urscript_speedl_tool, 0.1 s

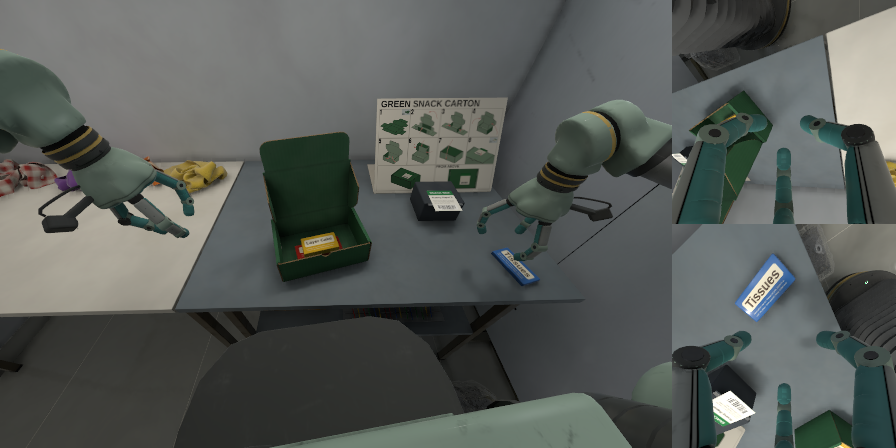R 390 388 330, -1 100 0, -87 -1 -50, 83, tips 0 -50 146, 43 25 147, -43 25 146. L -300 302 293, 24 97 10, -94 25 -21, 44, tips 0 29 146, 27 -15 147, -26 -15 146. Base. Head -8 46. Camera 1304, 0 72 69, 100 0 0

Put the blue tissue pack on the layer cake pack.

speedl(in_tool([0.051, -0.112, 0.072, 0.00, -0.02, 0.13]), a=5) # right
rq_move(106) # right
set_thumb([0.000, 0.000, 0.000]) # right
set_index([0.000, 0.000, 0.000]) # right
set_middle([0.000, 0.000, 0.000]) # right
speedl(in_tool([0.000, 0.000, 0.000, 0.00, 0.00, 0.00]), a=5) # left
rq_move(176) # left
set_thumb([0.000, 0.000, 0.000]) # left
set_index([0.000, 0.000, 0.000]) # left
set_middle([0.000, 0.000, 0.000]) # left
set_base([0.000, 0.000, 0.00])
set_head([0.00, 0.00])
